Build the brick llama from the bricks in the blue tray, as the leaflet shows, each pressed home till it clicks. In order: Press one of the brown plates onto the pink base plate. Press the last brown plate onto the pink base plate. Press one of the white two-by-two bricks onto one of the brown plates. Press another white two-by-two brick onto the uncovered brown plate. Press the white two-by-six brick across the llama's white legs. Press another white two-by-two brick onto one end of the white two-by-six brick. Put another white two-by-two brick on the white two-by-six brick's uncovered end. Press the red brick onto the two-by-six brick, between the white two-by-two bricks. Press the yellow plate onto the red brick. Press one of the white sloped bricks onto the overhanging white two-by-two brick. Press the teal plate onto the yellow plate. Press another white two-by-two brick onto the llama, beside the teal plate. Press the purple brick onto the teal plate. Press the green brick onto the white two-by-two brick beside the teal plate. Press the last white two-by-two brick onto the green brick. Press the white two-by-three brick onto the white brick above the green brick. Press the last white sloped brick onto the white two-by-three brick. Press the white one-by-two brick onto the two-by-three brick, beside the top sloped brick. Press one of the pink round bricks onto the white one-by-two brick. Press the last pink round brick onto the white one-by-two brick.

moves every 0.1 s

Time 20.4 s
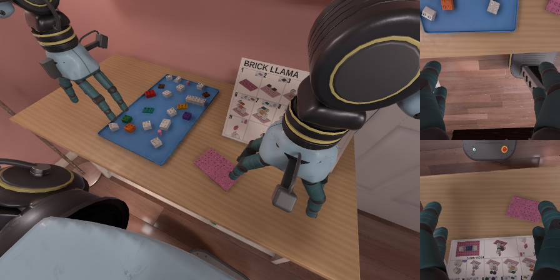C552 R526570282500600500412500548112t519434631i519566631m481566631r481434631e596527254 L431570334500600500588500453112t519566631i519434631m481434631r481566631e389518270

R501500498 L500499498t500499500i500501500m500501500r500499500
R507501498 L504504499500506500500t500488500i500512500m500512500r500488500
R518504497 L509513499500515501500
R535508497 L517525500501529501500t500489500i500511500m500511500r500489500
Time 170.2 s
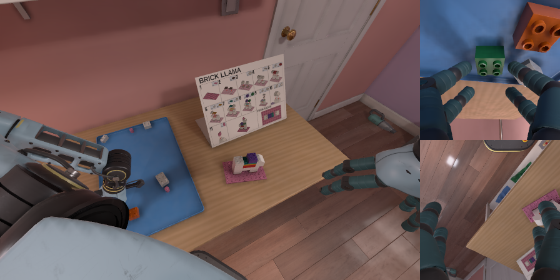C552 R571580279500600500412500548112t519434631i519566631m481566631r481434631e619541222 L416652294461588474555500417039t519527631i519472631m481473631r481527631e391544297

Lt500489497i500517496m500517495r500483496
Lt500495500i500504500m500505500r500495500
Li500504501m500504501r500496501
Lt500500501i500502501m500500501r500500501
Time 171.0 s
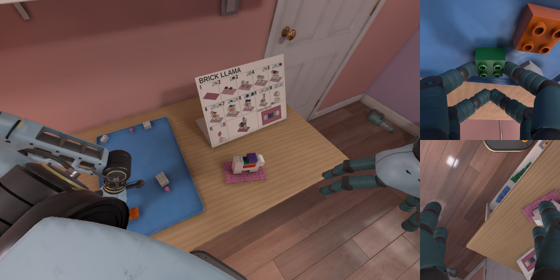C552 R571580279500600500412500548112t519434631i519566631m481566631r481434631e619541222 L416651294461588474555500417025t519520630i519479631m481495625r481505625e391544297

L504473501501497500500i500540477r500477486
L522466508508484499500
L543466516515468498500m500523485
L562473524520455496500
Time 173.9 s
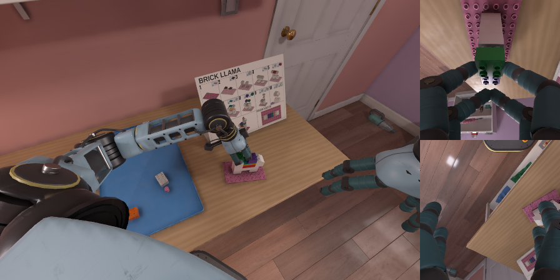C552 R571580279500600500412500548112t519434631i519566631m481566631r481434631e619541221 L528629335547588506487500599024t519520630i519480631m481495626r481505626e429594312

L501503501
L501502499
L501501498
L501501499
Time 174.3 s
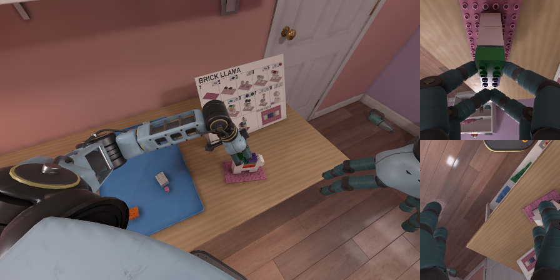C552 R571580279500600500412500548112t519434631i519566631m481566631r481434631e619541221 L528630335546588506487500599024t519520630i519480631m481495626r481505626e430594312

hold
L501501499
L501501498
L501504499
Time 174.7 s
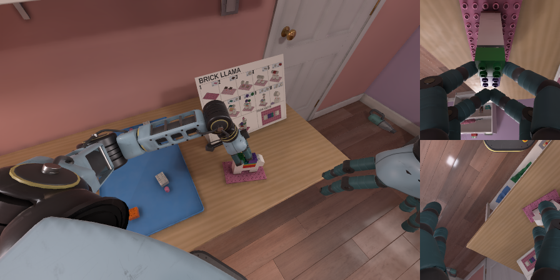C552 R571580279500600500412500548112t519434631i519566631m481566631r481434631e619541222 L528630336546588506487500599024t519520630i519480631m481495626r481505626e431594312

L500507499
L501509500
L502511500
L502510500
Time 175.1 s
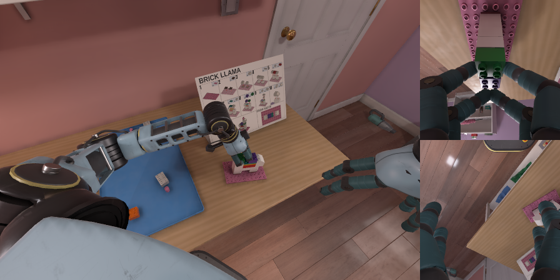C552 R571580279500600500412500548112t519434631i519566631m481566631r481434631e619541222 L529631336546588506487500599024t519520630i519480630m481495626r481505626e431595312

hold
Lt500474488i500539477r500477484
hold
hold
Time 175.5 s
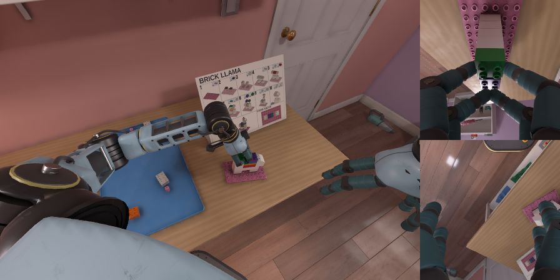C552 R571581279500600500412500548112t519434631i519566631m481566631r481434631e619541222 L529631336546589506487500599024t519520629i519480630m481495626r481505626e432595313

L501504499500500500500t500480492i500531485m500518489r500482489
L500501499t500493498i500511497m500506497r500494497
L500500499t500501500i500499500m500499500r500501500
L499498499t500503500i500497500m500497500r500503500
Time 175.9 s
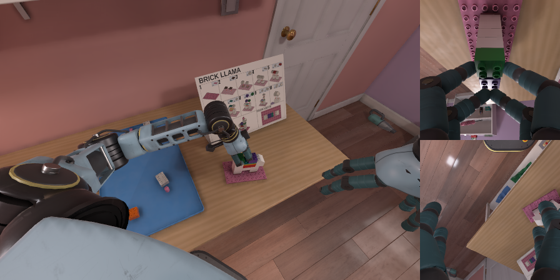C552 R571580279500600500412500548112t519434631i519566631m481566631r481434631e619541222 L528631336546589505487500599028t519522630i519477631m481494627r481507627e431594312

L496488501500498500500t500505500i500496500m500495500r500505500
L490477505499495501500t500510501i500492500m500483503r500516503
L470478519495484504500i500492500m500481504r500518504
L448487533492473506500t500503501i500496500m500483503r500516503
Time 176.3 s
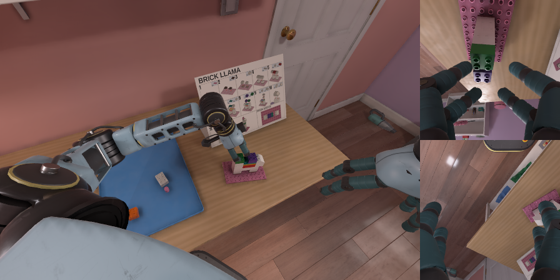C552 R571580279500600500412500548112t519434631i519566631m481566631r481434631e619541221 L523625339543590508477503597044t519531631i519470631m481479629r481521629e429592313

L432498544490465508500m500490502r500511502
L424503549491462509500m500494501
L422506549492461509500
L421507549494461508500
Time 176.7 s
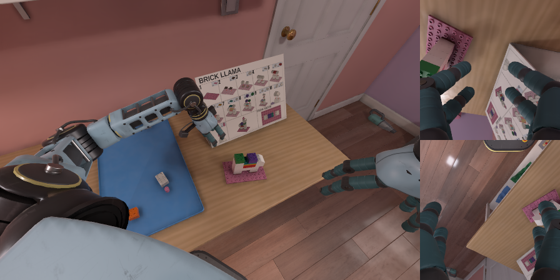C552 R571580279500600500412500548112t519434631i519566631m481566631r481434631e619541221 L498626356530595513437509577043t519529631i519470631m481471631r481529631e417586311

L420507548495461508500
L419507547497460507500
L419506547499460507500
L418506547500460506500
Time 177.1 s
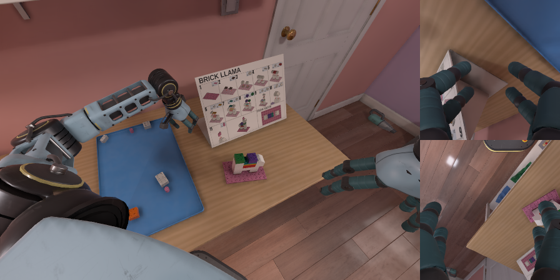C552 R571580279500600500412500548112t519434631i519566631m481566631r481434631e619541221 L471629372515597520409505541043t519529631i519470631m481471631r481529631e408580309

L418506546502460506500
L418506545503459505500
L418505543505459505500
L419507542507460504500
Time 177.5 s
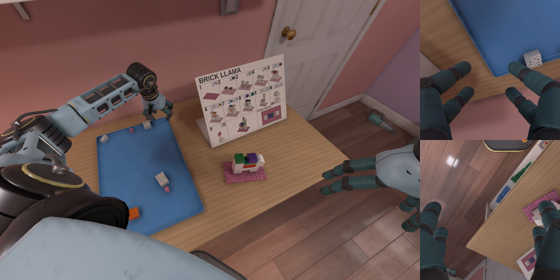C552 R571580279500600500412500548112t519434631i519566631m481566631r481434631e619541221 L443631388499597526400500495043t519529631i519470631m481471631r481529631e405576307

L424515538508463503500
L433525533508467502500
L454532522506477502500
L474532511504487502500
